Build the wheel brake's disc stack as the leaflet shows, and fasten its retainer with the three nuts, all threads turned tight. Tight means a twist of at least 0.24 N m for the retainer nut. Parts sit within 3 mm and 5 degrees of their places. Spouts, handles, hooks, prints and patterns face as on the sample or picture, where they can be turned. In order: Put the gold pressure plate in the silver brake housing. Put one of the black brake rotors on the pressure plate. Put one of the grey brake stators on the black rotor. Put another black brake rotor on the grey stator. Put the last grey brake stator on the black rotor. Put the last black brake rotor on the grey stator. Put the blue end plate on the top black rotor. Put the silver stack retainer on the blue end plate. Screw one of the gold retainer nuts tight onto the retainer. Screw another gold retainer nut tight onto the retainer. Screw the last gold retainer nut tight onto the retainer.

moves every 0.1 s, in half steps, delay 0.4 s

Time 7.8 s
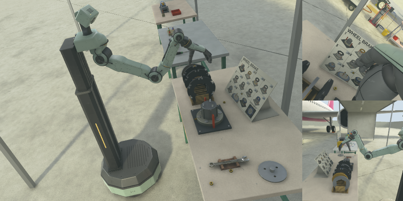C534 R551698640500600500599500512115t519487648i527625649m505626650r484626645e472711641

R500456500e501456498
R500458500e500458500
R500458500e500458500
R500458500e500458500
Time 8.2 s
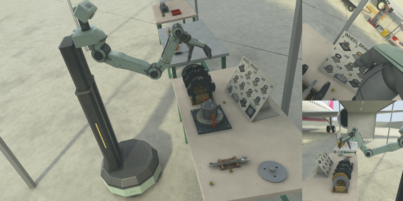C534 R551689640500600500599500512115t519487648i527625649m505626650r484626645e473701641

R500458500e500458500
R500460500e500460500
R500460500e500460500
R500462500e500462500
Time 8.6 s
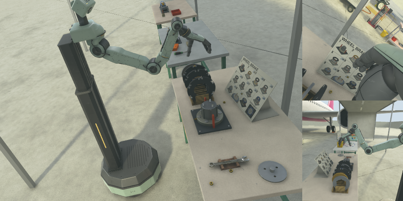C534 R551679640500600500599500512115t519487648i527625649m505626650r484626645e473692641

R500462500e500462500
R500460500e500462500
R500460500e500462500
R500464500e500464500
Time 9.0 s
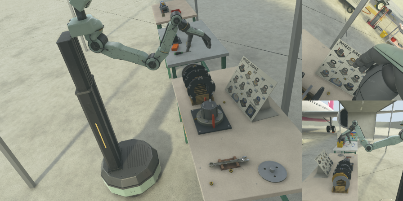C534 R551670640500600500599500512115t519487648i527625649m505626650r484626645e473683641

R500466500e499466502
R499464502e499464502
R499462502e499462502
R500460500e500460500
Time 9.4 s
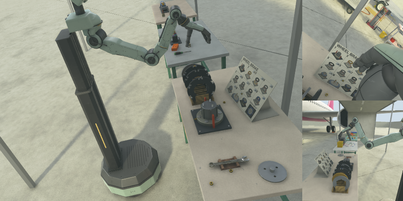C534 R551662640500600500599500512115t519487648i527625649m505626650r484626645e473675641

R500460500e500460500
R500460500e500460500
R500460500e500460500
R500462500e498462499
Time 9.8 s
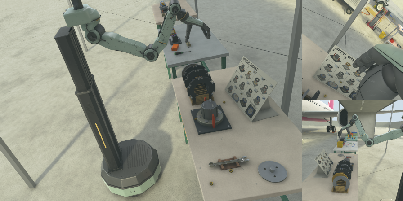C534 R551654640500600500599500512115t519487648i527625649m505626650r484626645e473666641

R500468500e496466499
R498478499e494476501
R498488499
R500498500
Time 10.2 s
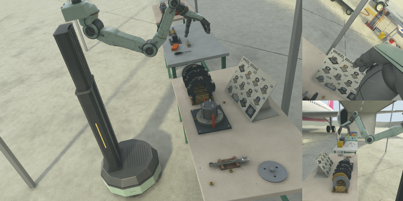C534 R551645640500600500599500512115t519487648i527625649m505626650r484626645e473657641

hold
hold
hold
hold
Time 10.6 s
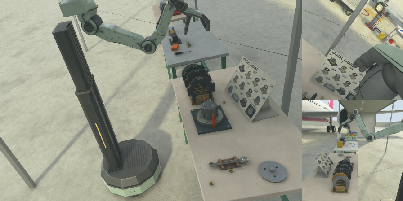C534 R551642640500600500599500512115t519487648i527625649m505626650r484626645e472654641

B500500499
B500500495
B500500488
B500500480
B500500474
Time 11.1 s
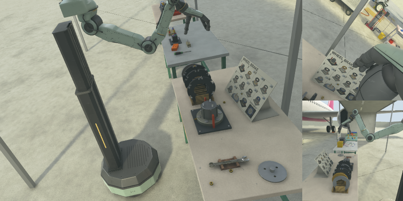C534 R551642640500600500599500512115t519487648i527625649m505626650r484626645e472654641

R498498496 B500500468
B500500463
B500500458
B500500452
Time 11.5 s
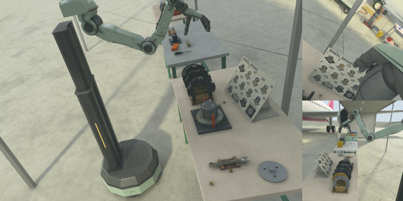C534 R550642632500600500600500508115t519487648i527625649m505626650r484626645e471654635

R500500497 B500500447
B500500444
B500500441
B500500437
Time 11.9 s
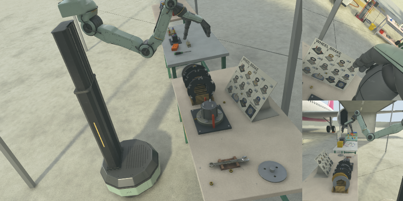C534 R546642613500600500600500498115t519487648i527625649m505626650r484626645e469654626

B500500435
B500500434
B500500433
B500500432
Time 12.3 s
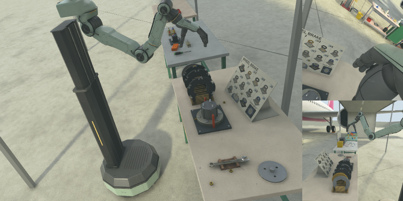C534 R534642578500600500598500478115t519487648i527625649m505626650r484626645e459654603

B500500432
B500500433
B500500435
B500500437
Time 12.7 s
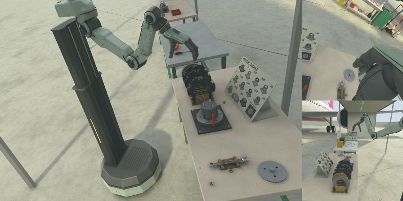C534 R515642545500600500591500459115t519487648i527625649m505626650r484626645e446654584

B500500440
B500500443
B500500448
B500500453
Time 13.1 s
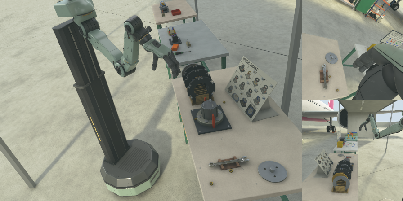C534 R489642516500600500581500441115t519487648i527625649m505626650r484626645e430654569

B500500457
B500500463
R503500502 B500500469
B500500475
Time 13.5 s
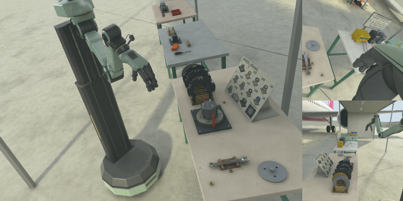C534 R463642497500600500570500428115t519487648i527625649m505626650r484626645e415654559

B500500480
R502498501 B500500487
R503498502 B500500494
B502500499
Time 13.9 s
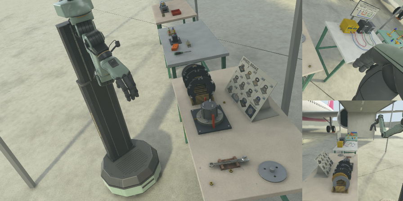C534 R445642487500600500561500421115t519487648i527625649m505626650r484626645e405654555

R502500501 B508500500
B516500500
B524500500
B531500501
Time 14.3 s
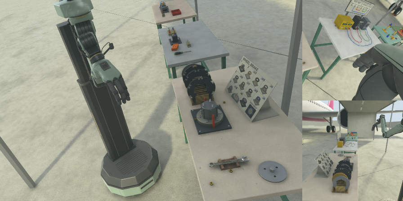C534 R440642484500600500559500419115t519487648i527625649m505626650r484626645e403654553

B537500500
B543500500
B548500500
B553500500
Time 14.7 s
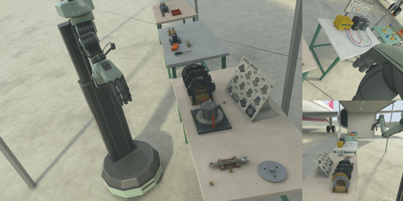C534 R444641478500600500559500419115t519487648i527625649m505626650r484626645e409654546

B557500500
B559500500
B561500499
B562500499
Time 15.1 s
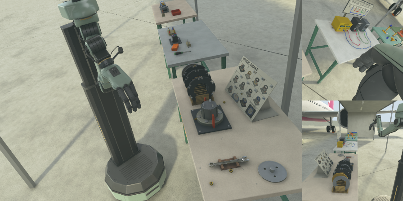C534 R456642462500600500559500419115t519487648i527625649m505626650r484626645e421654529

B563500499
B562500500
B560500500
B556500500
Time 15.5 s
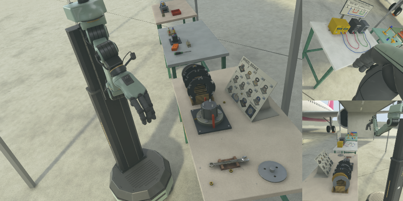C534 R472642440500600500559500419115t519487648i527625649m505626650r484626645e437654507

B553500499
B548500499
B543500500
B537500500
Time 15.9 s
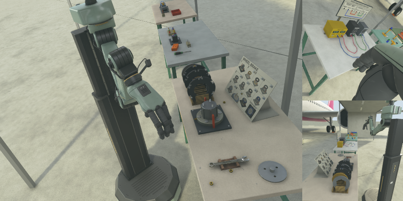C534 R486642421500600500559500419115t519487648i527625649m505626650r484626645e448654490

B531500500
B524500500
B517500500
B509500500
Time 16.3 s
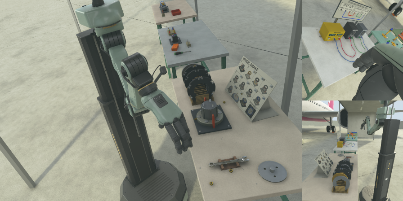C534 R498642403500600500558500419115t519487648i527625649m505626650r484626645e461654473

B503500503
B500500513
B499500528
R506500502 B500500541
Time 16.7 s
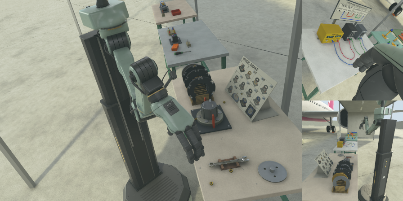C534 R505642393500600500558500419115t519487648i527625649m505626650r484626645e468654463

B500500549
B500500551
B500500549
R496498502 B500500541
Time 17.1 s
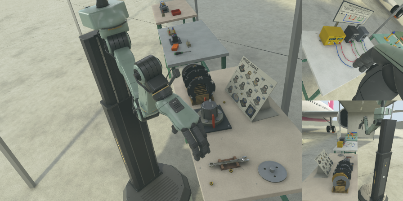C534 R514642398500600500563500422115t519487648i527625649m505626650r484626645e475654466

B500500529
R496500499 B500500515
R496500495
hold
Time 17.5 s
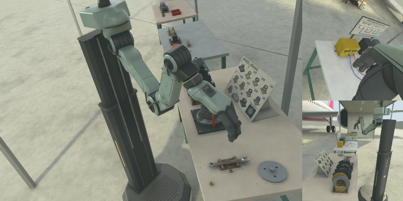C534 R540642413500600500574500433115t519487648i527625649m505626650r484626645e490654474

hold
R499500502
hold
hold
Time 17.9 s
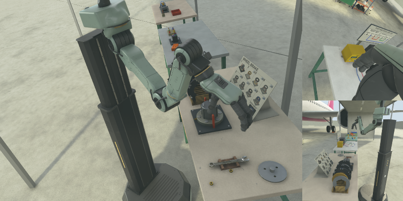C534 R545642418500600500577500436115t519487648i527625649m505626650r484626645e492654476

hold
hold
hold
Ri498500500m500489500r500496501
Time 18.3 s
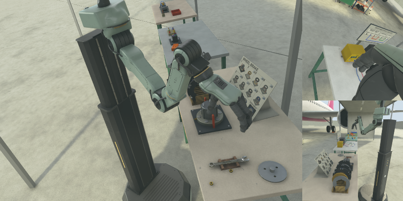C534 R545642418500600500577500436115t519487648i527625649m505626650r484626645e492654476

Ri496500500m500459491r499473498
Ri494500499m501435465r501432476
Ri494500499m503442446r503429446
Rm501468455r504454439
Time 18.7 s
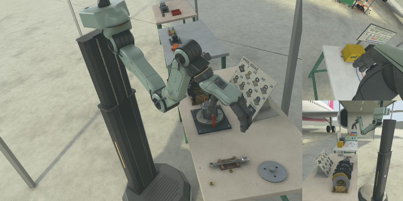C534 R545642417500600500577500436115t519487648i527625649m505625650r484626645e492654476

Rm501491473r502487458
Rm501499490
Rm500500495r500500495
Rr500500498
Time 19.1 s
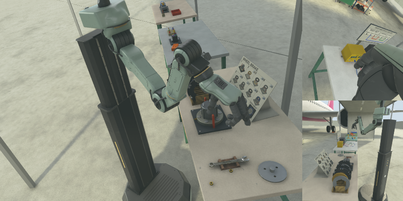C534 R545642417500600500576500436084t519487647i521625648m507556607r486552609e492654476

hold
R502500504500498500500t500502501i500491502
R511500512498494499500t500506501i500488502
R524502529497486498500t500509501i500486501
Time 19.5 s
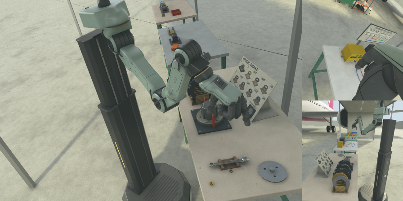C534 R545642418500600500577500436083t520487647i520625648m508553590r487548580e492654476

R537506551495476497500t500511501i500488500
R545516571493470495500t500509501i500489500
R546528584493466495500t500506499i500489500
R540538589495466494500t500505498i500489500
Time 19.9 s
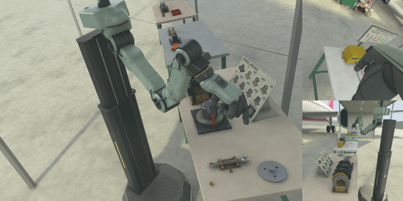C534 R547642420501600499580499440073t520491648i520613650m507553590r487548580e493655477

R531546591495466494500t500507499i500489500
R523554589495468494500t500509500i500489500
R515560589497470493500t500510500i500489500
R511564589497470493500t500511500i501489500
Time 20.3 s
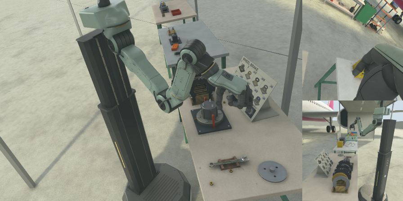C534 R557648438506600494592493461055t520502649i520599650m507553590r487548580e496664485

R505568587497470493500t500511500i501489500
R500570586500472493500t500511500i500495500
R494570584500474493500t500511500i500495500
R491572582499472494500t500511500i500497500
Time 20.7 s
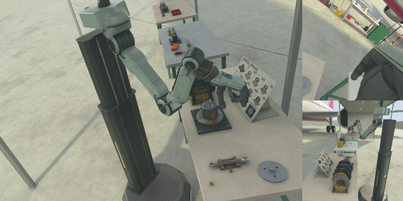C534 R562660457512599492598487484037t520514649i520586650m507553590r487548580e492679498

R487572581499472494500t500511500
R482572581500474493500t500501500i500497500
R479574578500474493500t501510498i502487497m500500498r500501498
R476574576500474493500t500501500i500499500m501500500r500501500
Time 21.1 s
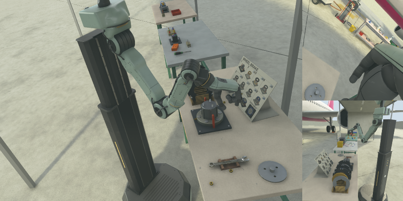C534 R561676476519598493598482506020t520527649i521579650m507553590r487548580e484692512

R473572574502472494500i500501500
R468572573502472494500t500507499i500496499m500500499r500500499
R464572572500472493500t499501500i499503500m499500500r500499500
R459572572500472493500
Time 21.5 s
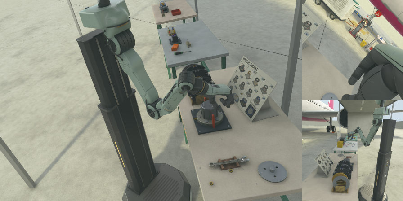C534 R557692494525597496594477525007t520535648i522570649m508553589r487549579e471702527

R452568569503470492500m500500501
R445566564505468493500r500500501
R442560557503468492500i500501501
R444552548502472494500
